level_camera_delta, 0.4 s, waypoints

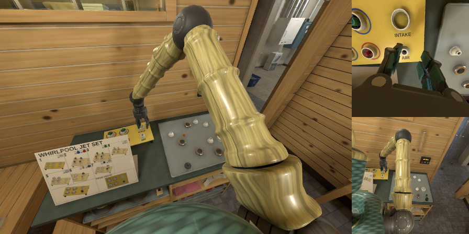R -239 596 622, -1 100 0, 100 1 1, 48. Base. Head -22 40. Camera 753, 0 64 77, 100 0 0

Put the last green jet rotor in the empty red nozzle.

R648500479500494499500 E501500
